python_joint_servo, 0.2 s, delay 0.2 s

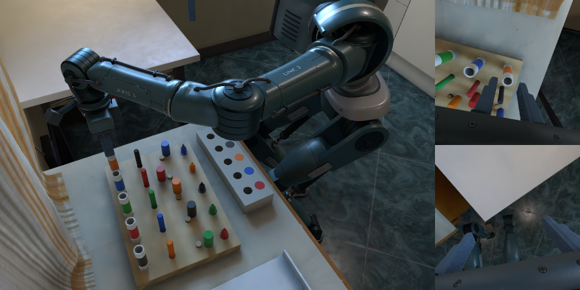R joints 108 51 -90 119 -73 97 -111, 372 -187 222, 0 0 -100, 0 -100 0, 110. L joints 91 38 -89 66 89 -91 49, 582 285 129, 1 1 -100, 35 -93 -1, 32. Torso joints 248. Base. Camera 375 849 727, -6 -67 -74, -100 7 1
right.servo_j([1.890, 0.893, -1.569, 2.085, -1.272, 1.689, -1.932])
right.gripper.move(0.110)
left.servo_j([1.589, 0.666, -1.558, 1.152, 1.560, -1.597, 0.849])
left.gripper.move(0.032)
torso.move(0.248)
base.move(0.000, 0.000, 0.000)

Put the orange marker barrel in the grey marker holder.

left.servo_j([1.540, 0.662, -1.556, 1.138, 1.554, -1.561, 0.844])
